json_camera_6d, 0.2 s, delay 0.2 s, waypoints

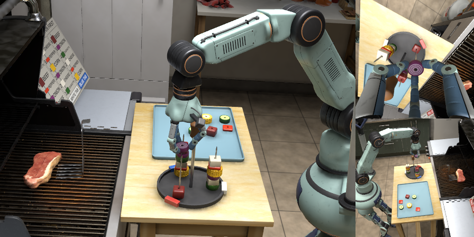R 13 70 1363, -3 86 50, -100 -6 4, 32, tips 0 -23 146, 22 13 146, -20 12 147. Base. Camera 1832, 6 -88 -47
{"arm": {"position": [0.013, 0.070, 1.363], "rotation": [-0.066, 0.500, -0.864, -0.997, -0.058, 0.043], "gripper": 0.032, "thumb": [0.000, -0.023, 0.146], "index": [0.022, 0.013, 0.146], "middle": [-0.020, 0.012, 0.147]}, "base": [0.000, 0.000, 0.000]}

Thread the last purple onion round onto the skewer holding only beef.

{"arm": {"position": [0.012, 0.090, 1.374], "rotation": [-0.066, 0.498, -0.864, -0.997, -0.060, 0.042], "gripper": 0.017, "thumb": [0.000, -0.015, 0.143], "index": [0.011, 0.007, 0.142], "middle": [-0.011, 0.006, 0.143]}, "base": [0.000, 0.000, 0.000]}
